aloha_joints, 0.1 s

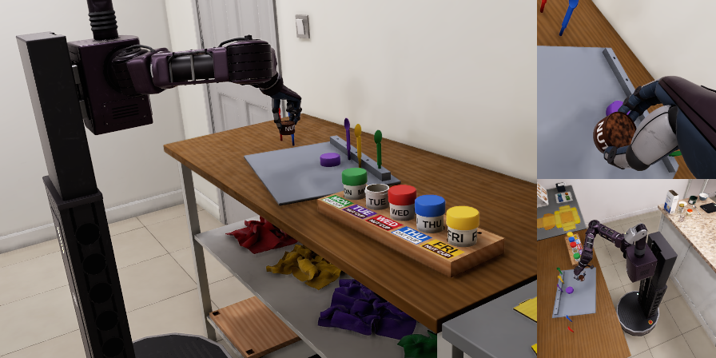R joints 100 61 -107 129 -126 60 -116, 458 -158 158, 1 1 -100, 97 26 1, 38, tips 13 14 104, 20 64 105, 6 64 105, -8 35 47, -18 35 43. Torso joints 698. Base. Camera -276 -1503 549, 42 84 -34, 88 -47 -9
[1.741, 1.072, -1.872, 2.257, -2.193, 1.048, -2.016, 0.47, 0.013, 0.014, 0.104, 0.020, 0.064, 0.105, 0.006, 0.064, 0.105, -0.008, 0.035, 0.047, -0.018, 0.035, 0.043, 0.698, 0.000, 0.000, 0.000]

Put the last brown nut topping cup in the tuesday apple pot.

[1.751, 1.226, -1.873, 2.232, -2.165, 1.049, -2.091, 0.28, 0.013, 0.025, 0.102, 0.020, 0.058, 0.104, 0.005, 0.058, 0.103, -0.009, 0.035, 0.047, -0.018, 0.035, 0.043, 0.698, 0.000, 0.000, 0.000]
